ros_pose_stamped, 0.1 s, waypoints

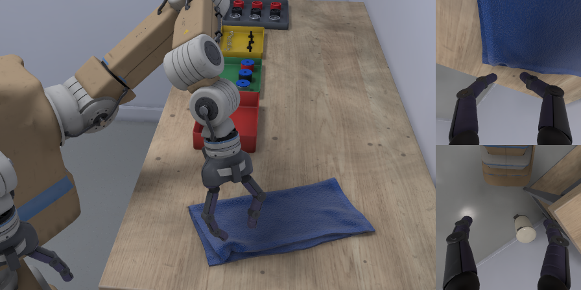R 283 22 968, 0 0 -100, 0 100 0, 126, tips 0 -74 146, 0 74 147. L 375 378 967, 29 -2 -96, 18 98 3, 41, tips 0 29 146, 0 -28 146. Camera 851 -51 1603, -63 51 -58, 63 78 0
right_pose: {position: {x: 0.2829, y: 0.0218, z: 0.9675}, orientation: {x: 0.000, y: -1.000, z: 0.001, w: 0.001}}
right_gripper: {position: 0.1261}
right_thumb: {thumb_x: 0.0000, thumb_y: -0.0744, thumb_z: 0.1461}
right_index: {index_x: 0.0000, index_y: 0.0736, index_z: 0.1467}
left_pose: {position: {x: 0.3751, y: 0.3785, z: 0.9666}, orientation: {x: 0.092, y: 0.985, z: 0.002, w: 0.149}}
left_gripper: {position: 0.0406}
left_thumb: {thumb_x: 0.0000, thumb_y: 0.0289, thumb_z: 0.1460}
left_index: {index_x: 0.0000, index_y: -0.0283, index_z: 0.1465}

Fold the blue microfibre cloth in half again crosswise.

right_pose: {position: {x: 0.2832, y: 0.0226, z: 0.9675}, orientation: {x: 0.000, y: -1.000, z: 0.001, w: 0.001}}
left_pose: {position: {x: 0.3710, y: 0.3666, z: 0.9609}, orientation: {x: 0.086, y: 0.985, z: -0.014, w: 0.147}}
left_gripper: {position: 0.0407}
left_thumb: {thumb_x: 0.0000, thumb_y: 0.0303, thumb_z: 0.1461}
left_index: {index_x: 0.0000, index_y: -0.0283, index_z: 0.1462}
